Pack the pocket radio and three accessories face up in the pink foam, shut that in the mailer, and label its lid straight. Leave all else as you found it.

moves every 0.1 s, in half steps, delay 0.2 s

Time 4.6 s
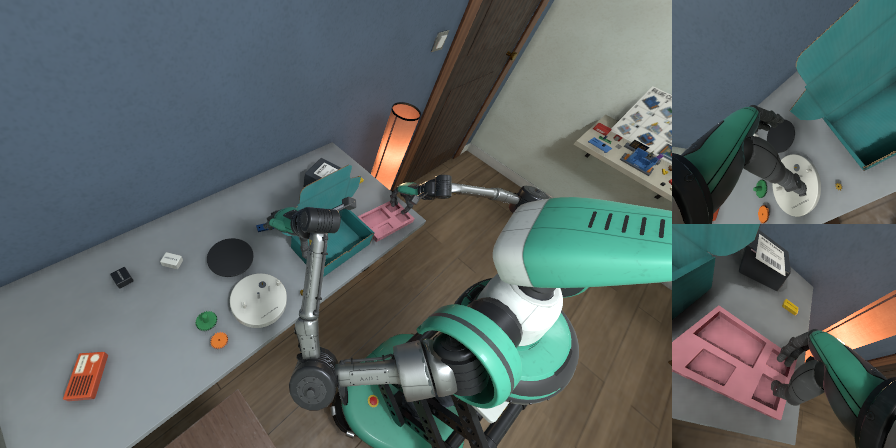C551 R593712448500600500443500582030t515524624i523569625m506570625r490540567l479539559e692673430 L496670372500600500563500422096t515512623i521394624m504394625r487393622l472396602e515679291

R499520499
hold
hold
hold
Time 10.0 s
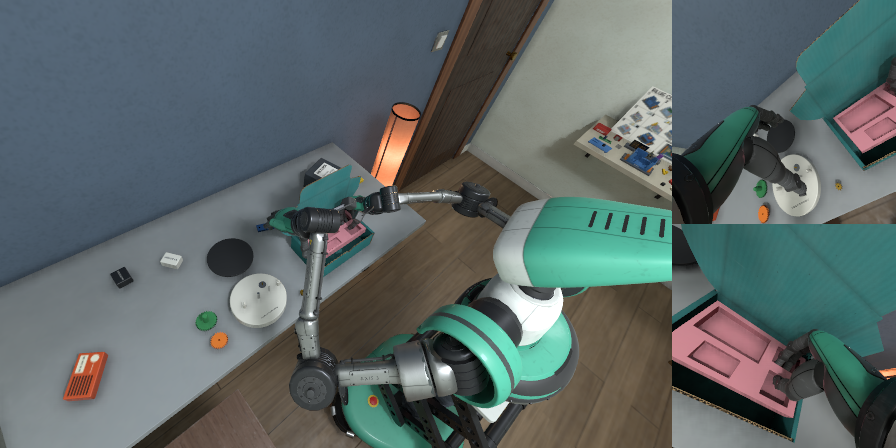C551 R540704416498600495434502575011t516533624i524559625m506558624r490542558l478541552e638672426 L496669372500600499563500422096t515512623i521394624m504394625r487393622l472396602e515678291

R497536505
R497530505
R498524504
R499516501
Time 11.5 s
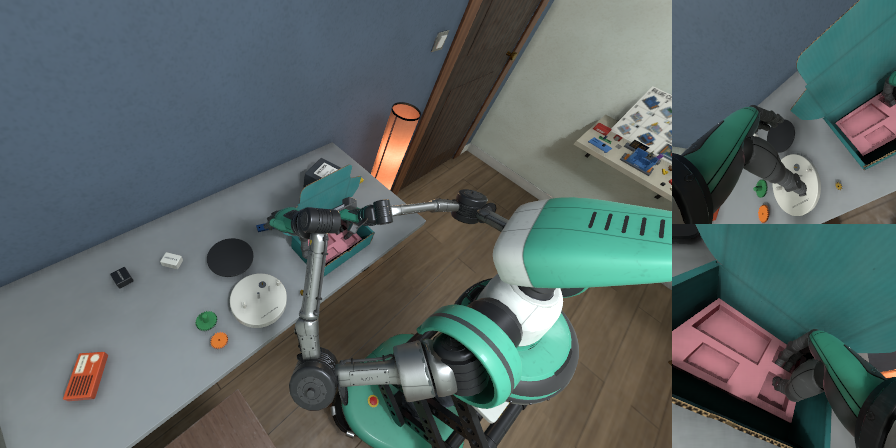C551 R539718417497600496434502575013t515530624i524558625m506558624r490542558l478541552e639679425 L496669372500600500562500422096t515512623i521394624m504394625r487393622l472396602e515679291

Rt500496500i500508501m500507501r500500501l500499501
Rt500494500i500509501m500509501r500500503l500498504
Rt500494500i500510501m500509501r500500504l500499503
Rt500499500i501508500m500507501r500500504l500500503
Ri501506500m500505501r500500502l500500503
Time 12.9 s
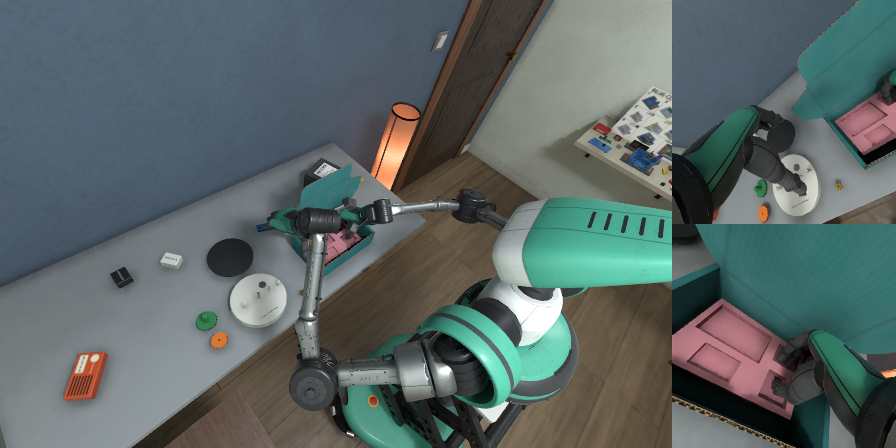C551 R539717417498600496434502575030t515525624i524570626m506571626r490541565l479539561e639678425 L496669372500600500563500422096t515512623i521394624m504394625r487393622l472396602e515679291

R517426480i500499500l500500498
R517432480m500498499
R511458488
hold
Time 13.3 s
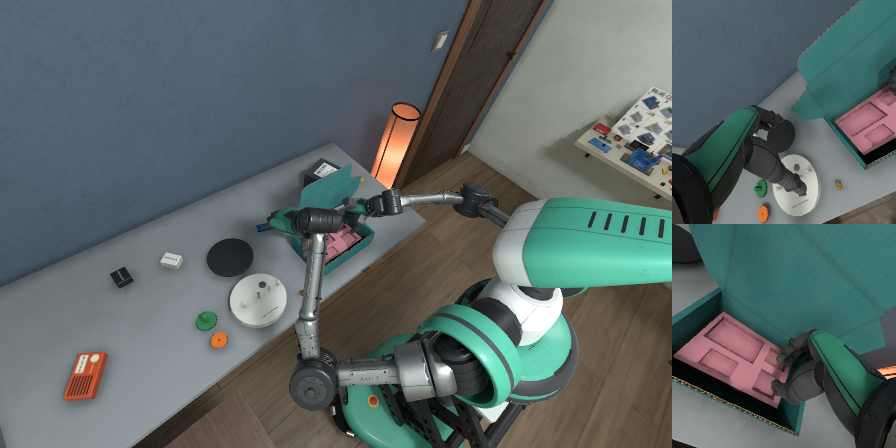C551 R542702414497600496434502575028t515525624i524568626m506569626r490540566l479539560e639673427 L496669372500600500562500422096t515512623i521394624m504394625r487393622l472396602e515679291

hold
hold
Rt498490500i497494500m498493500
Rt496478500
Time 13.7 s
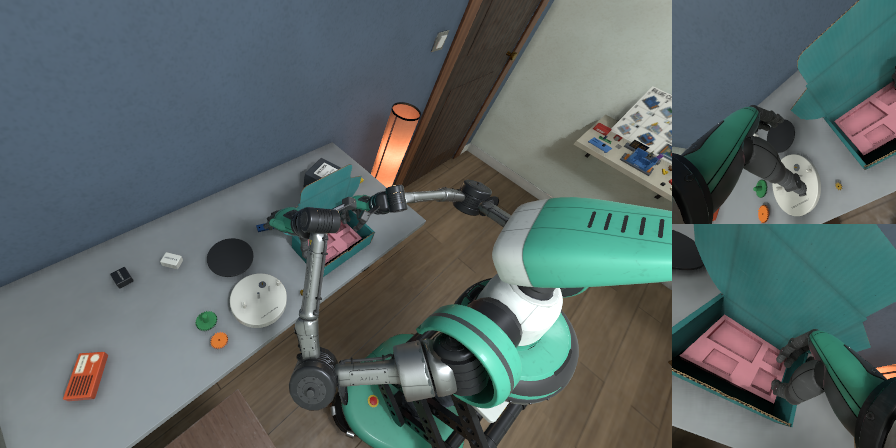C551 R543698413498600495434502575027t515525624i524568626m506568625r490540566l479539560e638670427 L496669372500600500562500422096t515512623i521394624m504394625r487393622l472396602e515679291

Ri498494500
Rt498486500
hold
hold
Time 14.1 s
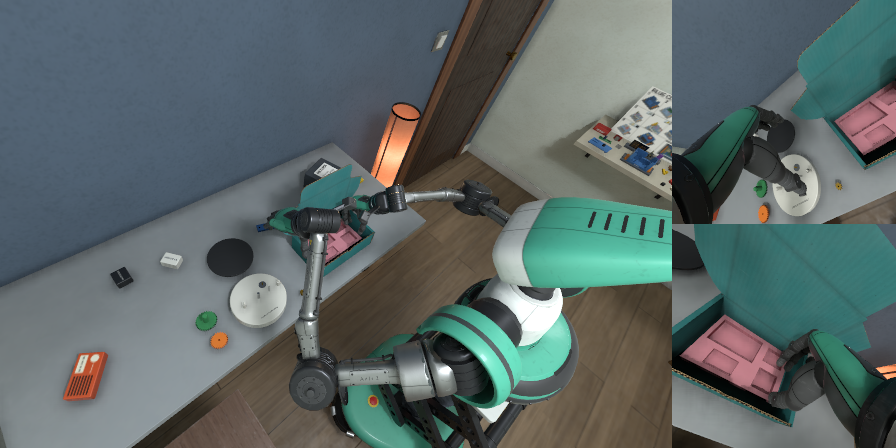C551 R543698413498600495434502575041t512506624i521561626m504561625r490540566l479539560e638670427 L496669372500600500563500422096t515512623i521394624m504394625r487393622l472396602e515679291

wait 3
R535480512504508504500
R571462528509516508500e555496523
R582458544511514506500e568494525
R575468557510510505500e572492524
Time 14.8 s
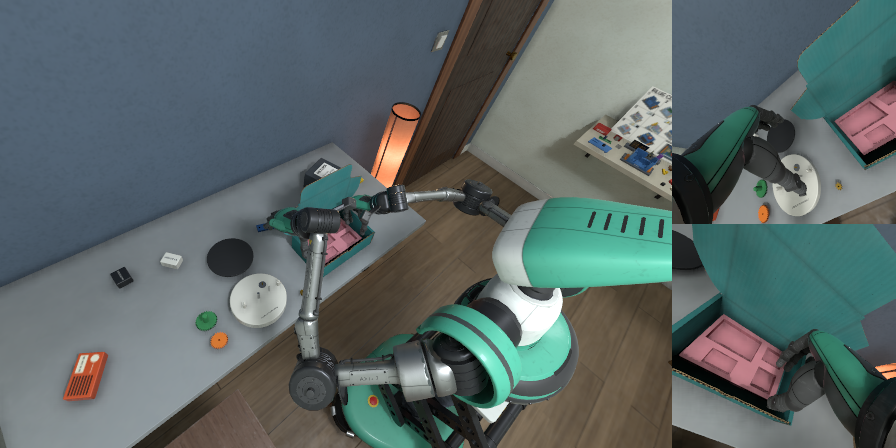C551 R545697414496600497436500576044t512502624i521561626m504561625r490540566l479539560e641670428 L496670372500600500563500422096t515512623i521394624m504394625r487393622l472396602e515679291

R561480572508506503500e575492521
R550488584508500503500e576494516
R539494591507496502500
R530502594506494500500
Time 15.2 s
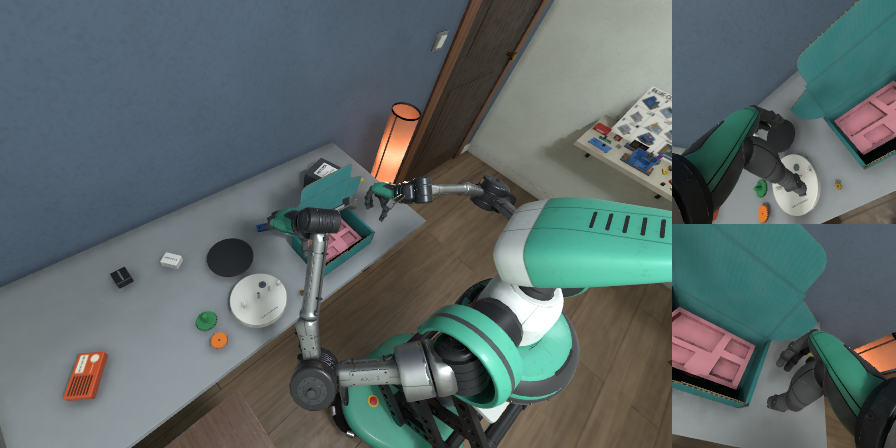C551 R561690426491600505442491581044t512502624i521561626m504561625r490540566l479539560e657669434 L496669372500600500562500422096t515512623i521394624m504394625r487393622l472396602e515679291

R518508596504494502500
R510514595503492500500
R501520598501492499500
R494524596500492500500
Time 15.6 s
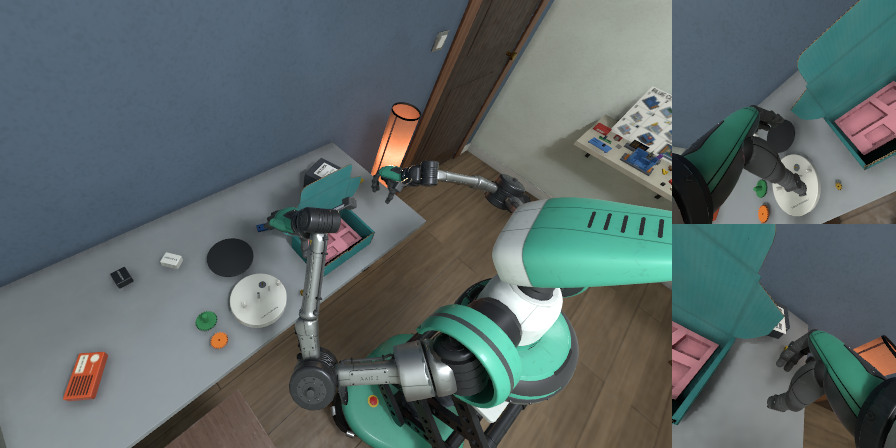C551 R567690444490599508440487579044t511502624i521561626m504561625r490540566l479539560e670668435 L496669372500600500562500422096t515512623i521394624m504394625r487393622l472396602e515679291

R486528596499492499500
R479530594499494496500
R469534589498496494500
R463536584495498494500
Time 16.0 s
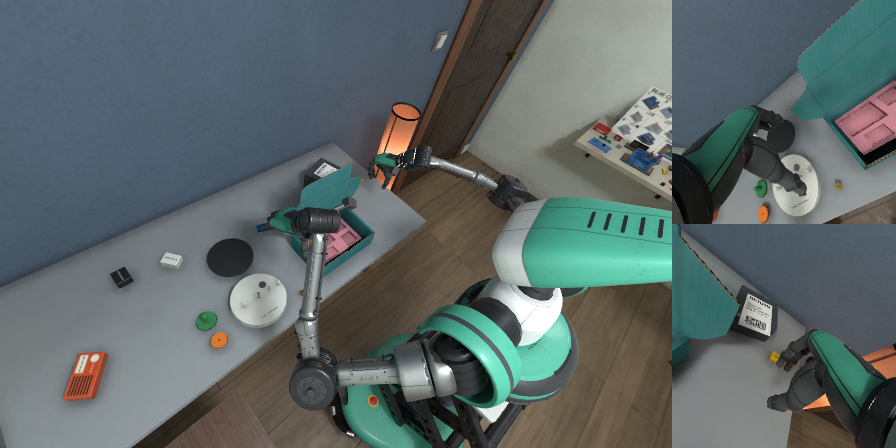C551 R566695468491599507434489574044t512502624i521561626m504561625r490540566l479539560e670668435 L496669372499600500563500422096t515512623i521394624m504394625r487393622l472396602e515679291

R455534572493502493500
R456532558492504491500
R467522538496504493500
R482512519
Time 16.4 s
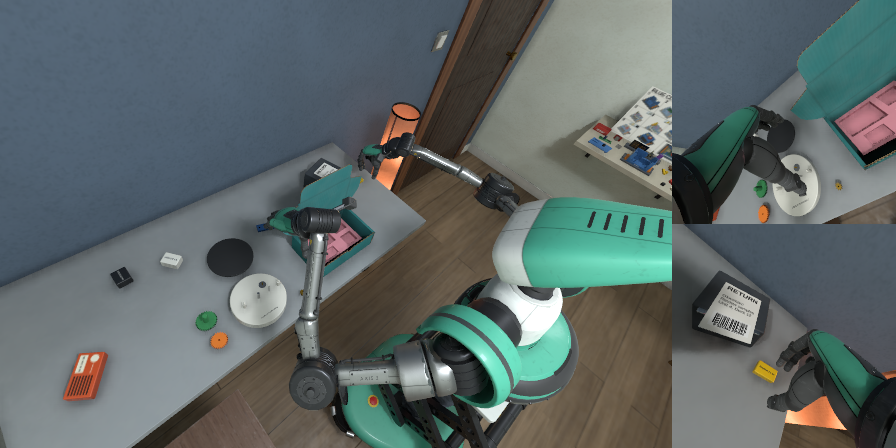C551 R560702484496600503432495573044t511502624i521561626m504561625r490540566l479539560e655667434 L496669372499600500563500422096t515512623i521394624m504394625r487393622l472396602e515679291

R491504505501502499500
hold
hold
hold
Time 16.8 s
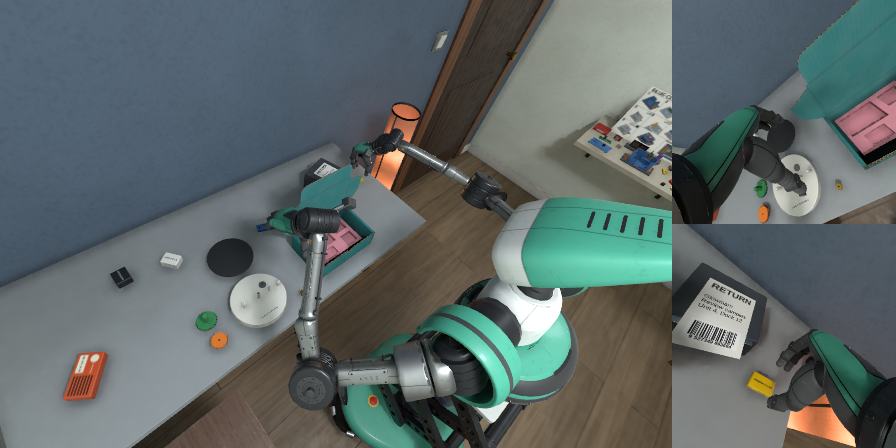C551 R554706492500600500434500575044t512502624i521561626m504561625r490540566l479539560e644665431 L496669372499600500563500422096t515512623i521394624m504394625r487393622l472396602e515679291

R499526499
R499550499
R499552499499498501500
R500540500
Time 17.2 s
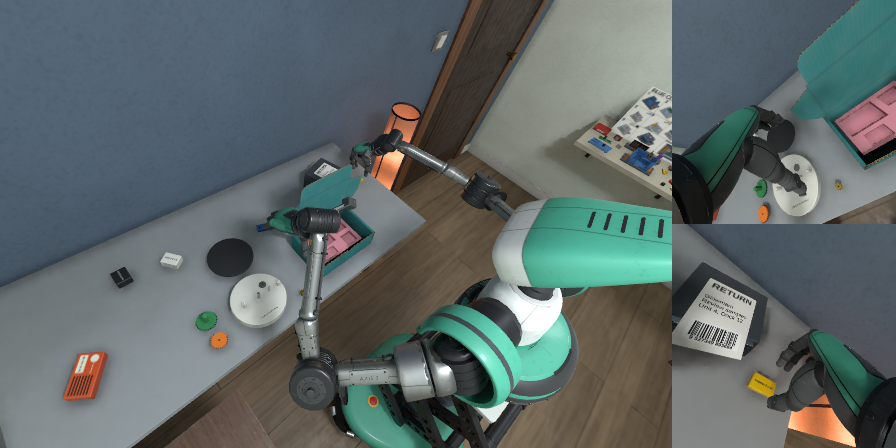C551 R554708491500600500434500575044t512502624i521561626m504561625r490540566l479539560e644666431 L496669372500600500563500422096t515512623i521394624m504394625r487393622l472396602e515679291

R501534499
R500526497
R499514499
R500506500
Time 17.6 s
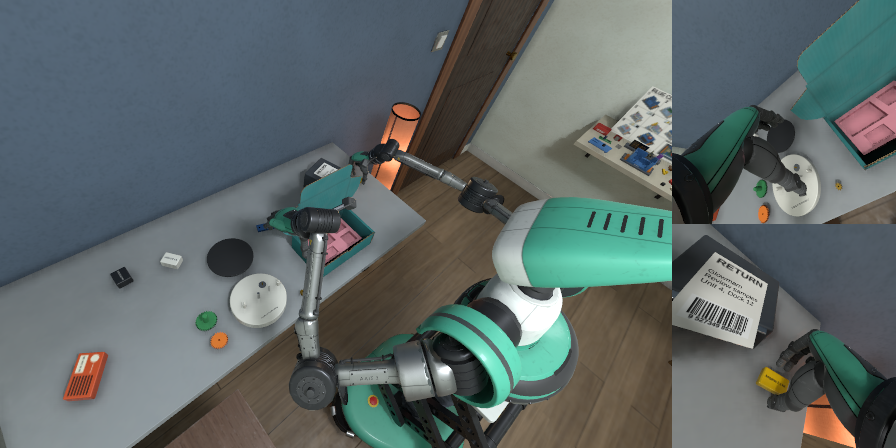C551 R554718491500600499433500574044t512502624i521561626m504561625r490540566l479539560e644670430 L496669372500600500563500422096t515512623i521394624m504394625r487393622l472396602e515679291

hold
Ri500501500
Rt501509500m500498500
Rt502512500i500496499m500495498
Rt502511500i500495499
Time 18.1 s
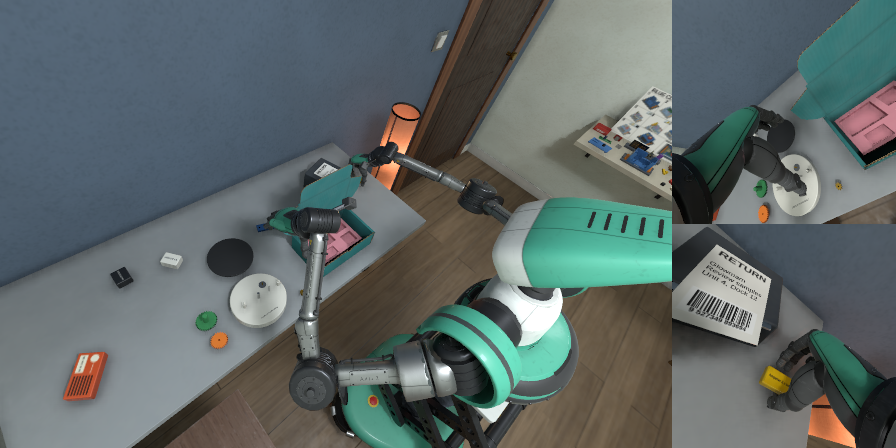C551 R554720491500600500433500574044t512502624i521560626m504561625r490540566l479539560e643670429 L496669372500600500563500422096t515512623i521394624m504394625r487393622l472396602e515679291

Rt501507500m500495498
Ri500498499m500496498
Rt501505500i500499499m500496498
Rt501506500m501496498
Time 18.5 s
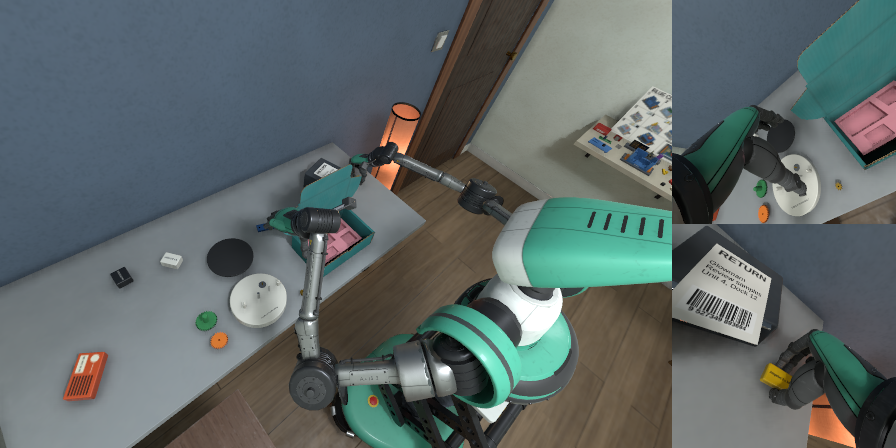C551 R554720491500600499433500575028t513513624i521556625m504556623r490540566l479539560e643670429 L496669372500600500562500422096t515512623i521394624m504394625r487393622l472396602e515679291

hold
Rt501504500i500498499
hold
Ri500497499
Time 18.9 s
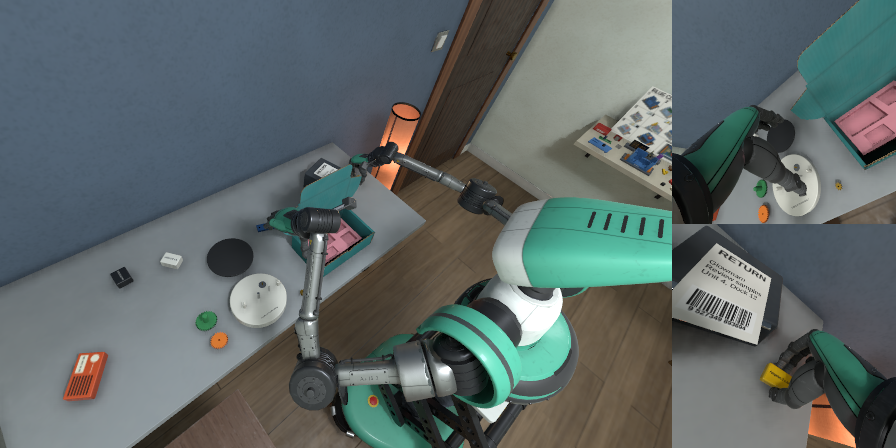C551 R554720491500600499433500575026t514514625i521556624m505554623r490540566l479539560e643670429 L496669372500600500562500422096t515512623i521394624m504394625r487393622l472396602e515679291

hold
Ri500497499
R500496500
R500478500
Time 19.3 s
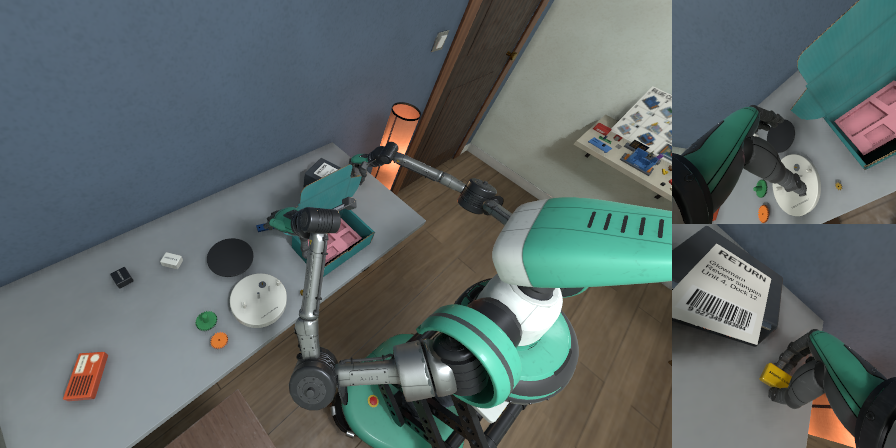C551 R554720491500600499433500574026t514514625i521555623m505554622r490540566l479539560e643670429 L496669372500600500563500422096t515512623i521394624m504394625r487393622l472396602e515679291

R501454499501500501500
R509430492505500503500
R516412485508498506500e547486517
R523404477511498509500
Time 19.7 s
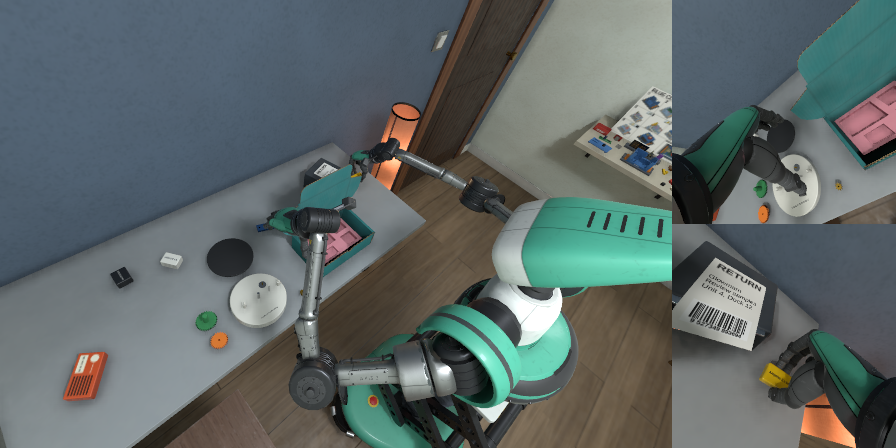C551 R554714491499600500433499574026t515513625i522555623m505554622r490540566l479539560e644669430 L496670372500600500563500422096t515512623i521394624m504394625r487393622l472396602e515679291

R523400469511498509500
R519400461508498506500
R515402457507498505500
R511406450504498502500
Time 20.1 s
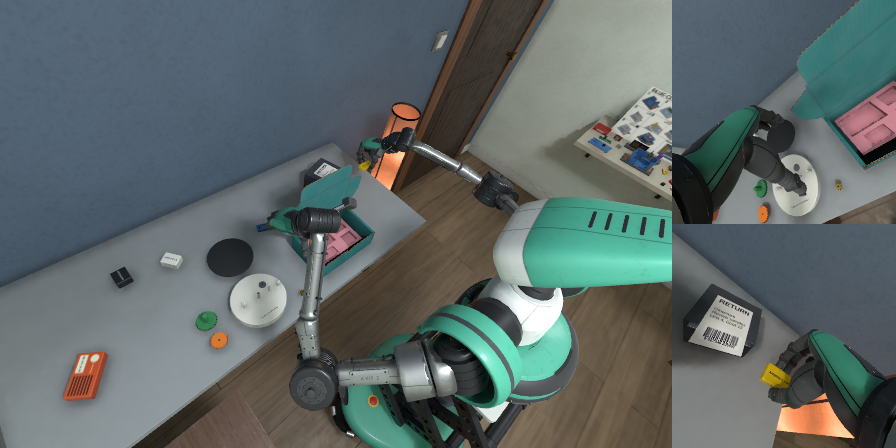C551 R559693486493599509433489573026t515513625i522554623m505554622r490540566l479539560e656665434 L496669372500600500562500422096t515512623i521394624m504394625r487393622l472396602e515679291

R509408444503498500500
R504412435500498497500
R500416428498500494500
R495424422495500491500
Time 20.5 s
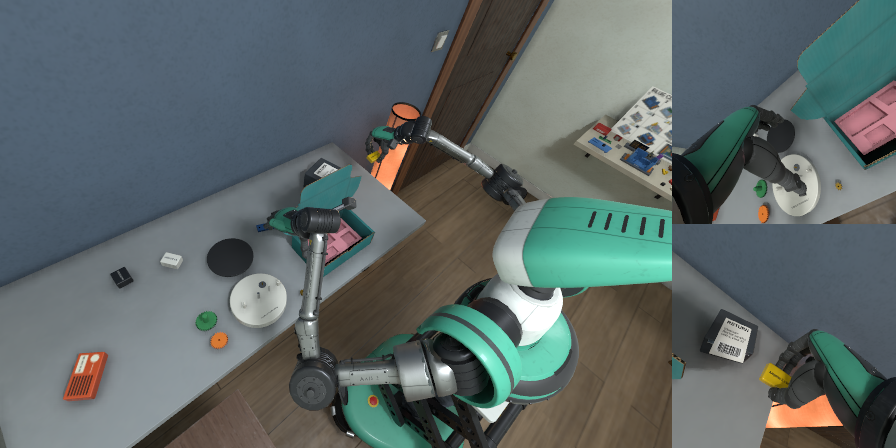C551 R561673475491599513432485572026t515513625i522554623m505554622r490540566l479539560e661659436 L496669372500600500562500422096t515512623i521394624m504394625r487393622l472396602e515679291

R489432416492500491500
R483440411489502488500
R479450407488502487500
R473464404488502487500
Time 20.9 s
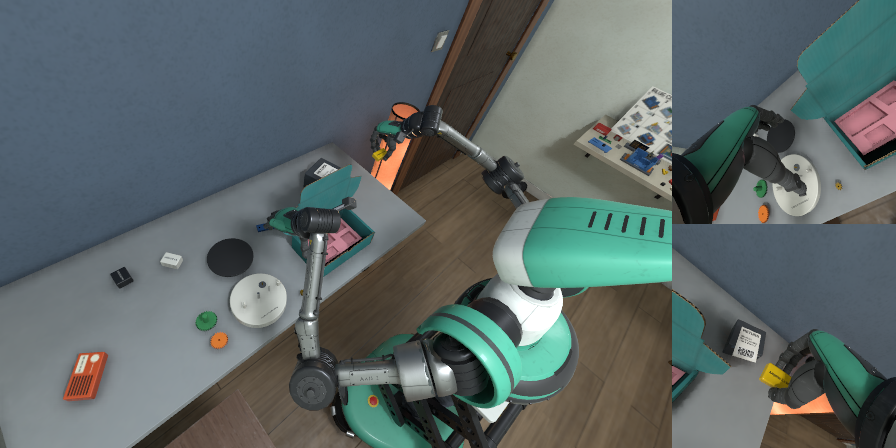C551 R560657457496600509432491572026t515513625i522554623m505554622r490540566l479539560e656651435 L496669372500600499563500422096t515512623i521394624m504394625r487393622l472396602e515679291

R468478400487500485500e431476473
R465496400485500484500e430474469
R459512403485502484500e447458467
R457530410490502485500e455460468
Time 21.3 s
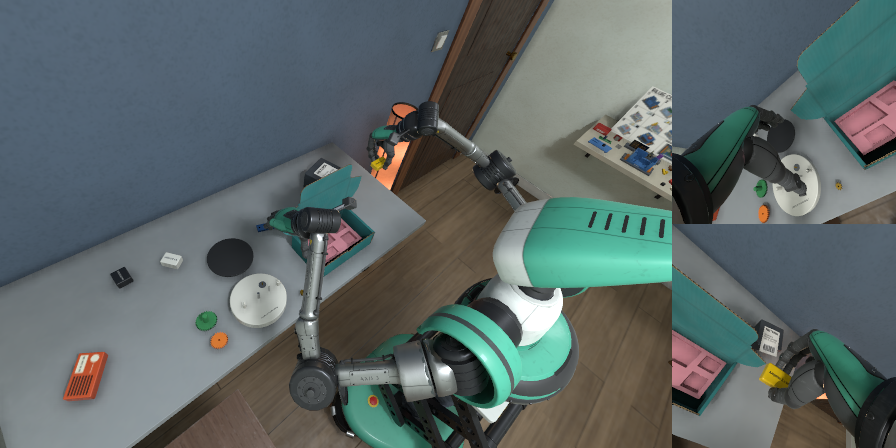C551 R554651436507600500432505573026t515513625i522554623m505554622r490540566l479539560e643643431 L496669372499600499563500422096t515512623i521394624m504394625r487393622l472396602e515679291

R458542417489500488500e455470468
R456558427489500488500e461478468
R456568435492502491500e456496469
R456578445493500493500
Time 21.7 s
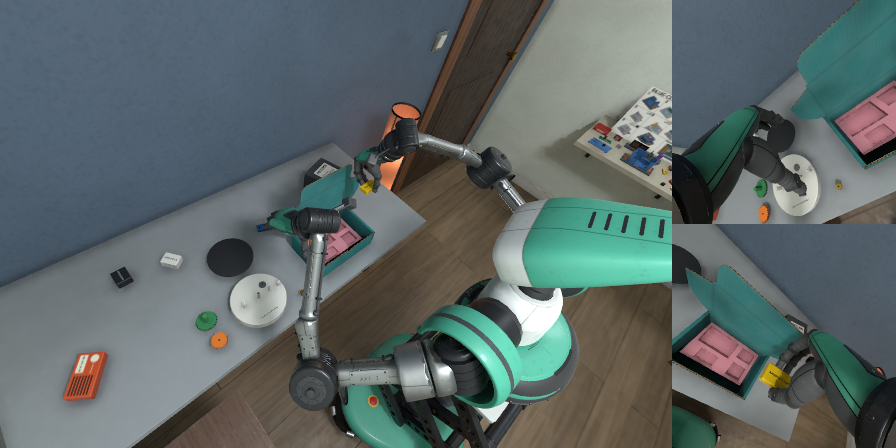C551 R545658416518598491434519573026t515513625i522554623m505554622r490540566l479539560e632636424 L496669372500600500563500422096t515512623i521394624m504394625r487393622l472396602e515679291

R457584452
R460590461497500497500
R462594467499500499500
R463596474e473532479
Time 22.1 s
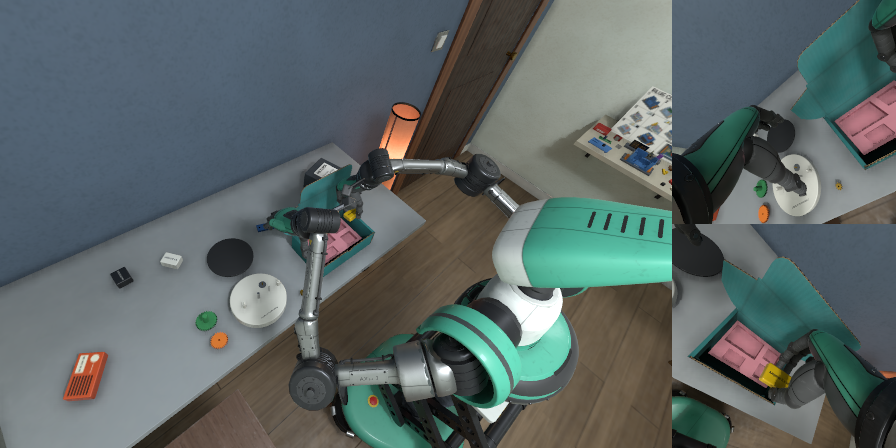C551 R536676404524596487435525572026t515513625i522554623m505554622r490540566l479539560e623638417 L496670372500600499563500422096t515512623i521394624m504394625r487393622l472396602e515679291

R466596480503498503500e474536480
R470590487e477538480
R475580490504498502500
R482552495
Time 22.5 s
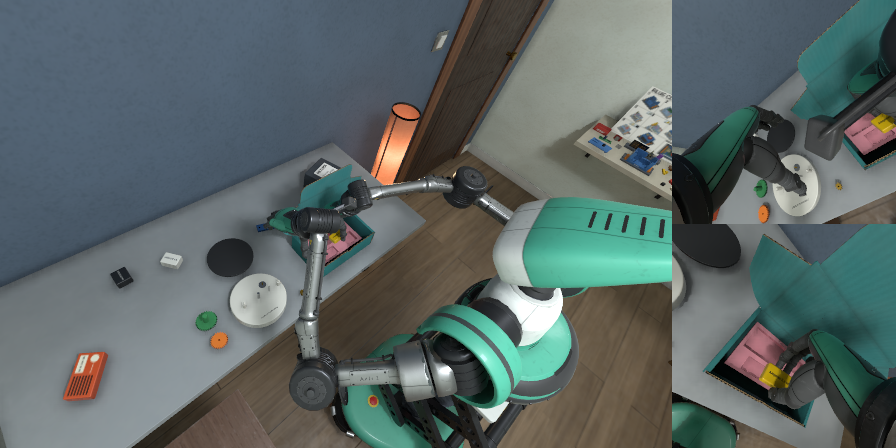C551 R528697399524596488435525572026t515513625i522554623m505554622r490540566l479539560e616646412 L496669372499600500563500422096t515512623i521394624m504394625r487393622l472396602e515679291

R492528497
R496512498
hold
hold
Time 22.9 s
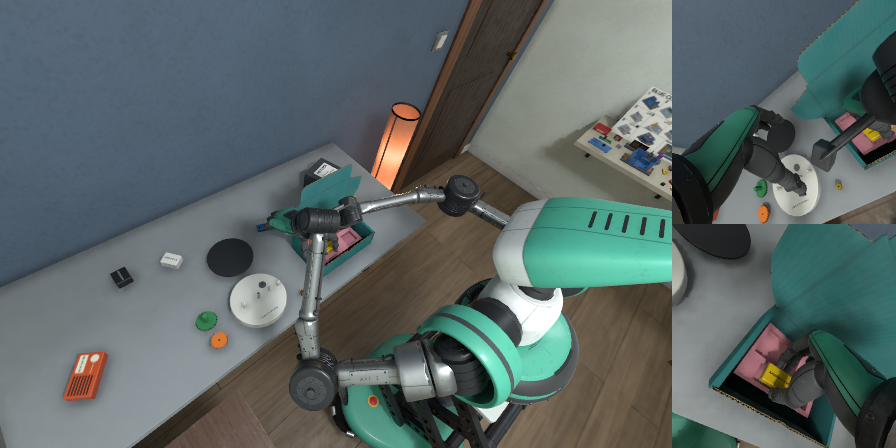C551 R525708398524597489434524572026t515513625i522554623m505554622r490540566l479539560e612652408 L496669372500600500563500422096t515512623i521394624m504394625r487393622l472396602e515678291

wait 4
R501496501
hold
R501498499
hold
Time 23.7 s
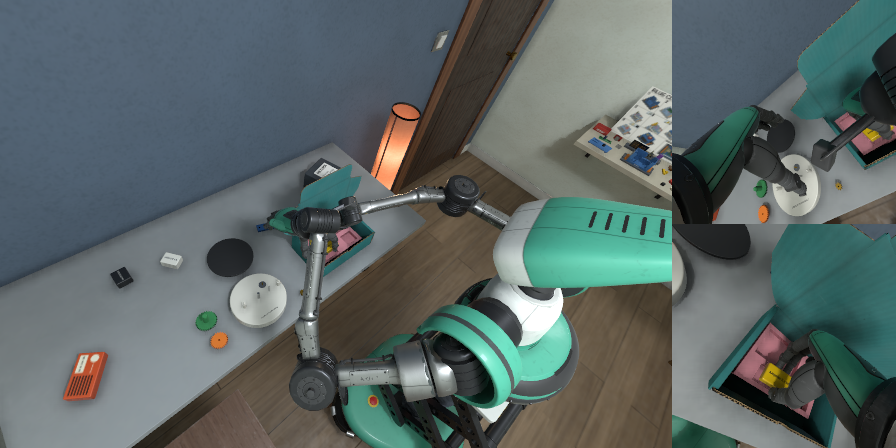C551 R524708398524597490434524572026t515513625i522554623m505554622r490540566l479539560e612652408 L496669372500600500563500422096t515512623i521394624m504394625r487393622l472396602e515678291

R501502499
R504510502501500501500
R508518500
R508520500500498503500
